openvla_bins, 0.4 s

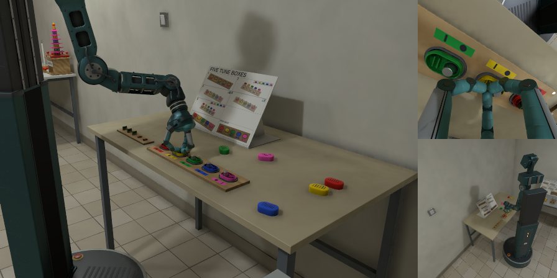R -99 48 1329, -2 93 37, -64 -30 71, 5, tips 0 -11 136, 9 5 136, -9 5 136. Base. Camera 495, 0 -95 -32

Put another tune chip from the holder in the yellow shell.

128 129 128 128 128 128 2 128 128 128 128 128 128 128 128 128 128 128 128
